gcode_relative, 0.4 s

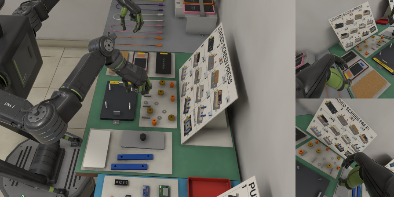R 527 -90 161, -1 0 -100, 100 0 -1, 36, tips 15 20 124, 24 70 125, 7 72 125, -10 40 66, -21 39 60. L 467 303 159, -7 -31 -95, -98 20 1, 36, tips 15 -20 124, 24 -70 125, 6 -72 125, -10 -40 66, -21 -39 60. Base. Camera 607 -860 934, -3 69 -73, 100 6 1

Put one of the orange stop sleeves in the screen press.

T1 G91 G1 X34.1 Y-14.2 Z-41.7 A0.3 B0.1 C0.1 S26.7
T1 M100 (thumb) 0.0 4.8 -1.0
T1 M100 (index) -1.0 -5.1 -0.9
T1 M100 (middle) -0.4 -2.6 -1.0
T1 M100 (ring) 0.2 -0.2 -1.4
T1 M100 (little) -0.3 1.0 -0.8
T2 G91 G1 X0.4 Y-0.9 Z-1.4 A-0.6 B0.0 C0.4 S26.7
T2 M100 (thumb) 0.0 -4.8 -1.0
T2 M100 (index) -1.0 5.1 -0.9
T2 M100 (middle) 0.0 2.6 -1.0
T2 M100 (ring) 0.1 0.0 -1.5
